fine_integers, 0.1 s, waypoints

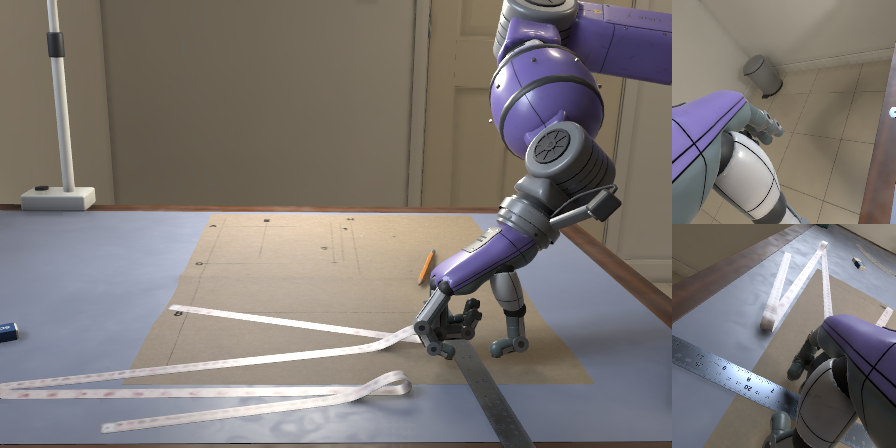R 567 -326 4, 14 16 -98, 75 -66 0, 21, tips 16 22 106, 17 72 107, 6 43 74, -10 40 66. L 539 -30 223, 0 0 -100, -100 0 0, 96, tips 15 12 123, 21 -106 124, 4 -106 125, -13 -107 122. Camera 1137 17 334, -70 -66 -28, -69 73 1
56731,-32599,393,-27687,-12574,-2898,2077,1638,2182,10611,1680,7169,10725,603,4348,7444,-1004,4015,6573,53926,-3007,22314,22237,-22190,-2,9600,1503,1197,12309,2112,-10565,12424,395,-10618,12530,-1256,-10691,12154

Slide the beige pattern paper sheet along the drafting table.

56728,-32603,-8,-27692,-12558,-2896,2097,1647,2070,10614,1680,7184,10731,602,4347,7402,-1004,4031,6490,53931,-2993,22322,22234,-22195,-1,9600,1503,1197,12309,2112,-10564,12424,395,-10618,12530,-1256,-10691,12154
